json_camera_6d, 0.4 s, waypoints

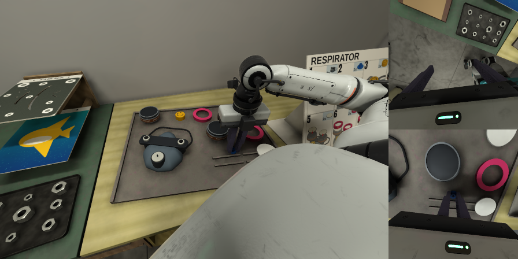R 134 63 503, 0 73 68, 99 -8 8, 17. L -516 177 7, 0 73 68, 72 -48 51, 128. Base. Head -44 43. Camera 413, 0 -73 -68
{"right": {"position": [0.134, 0.063, 0.503], "rotation": [-0.109, -0.680, 0.725, 0.994, -0.076, 0.078], "gripper": 0.017}, "left": {"position": [-0.516, 0.177, 0.007], "rotation": [-0.696, -0.491, 0.524, 0.718, -0.475, 0.508], "gripper": 0.128}, "base": [0.000, 0.000, 0.000], "head": [-0.768, 0.752]}

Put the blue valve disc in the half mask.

{"right": {"position": [0.133, 0.061, 0.500], "rotation": [-0.108, -0.680, 0.725, 0.994, -0.076, 0.077], "gripper": 0.000}, "left": {"position": [-0.516, 0.177, 0.007], "rotation": [-0.696, -0.491, 0.524, 0.718, -0.475, 0.508], "gripper": 0.128}, "base": [0.000, 0.000, 0.000], "head": [-0.768, 0.752]}
